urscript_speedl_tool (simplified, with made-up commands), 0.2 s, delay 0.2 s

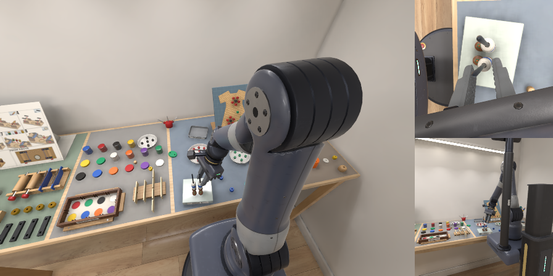R -23 594 310, -33 93 -18, -48 0 88, 25. Base. Camera 700, 0 74 67, 100 0 0

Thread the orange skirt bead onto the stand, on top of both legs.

speedl(in_tool([-0.027, -0.016, -0.245, -0.01, -0.07, -0.22]), a=5)
rq_move(102)
set_base([0.000, 0.000, 0.00])
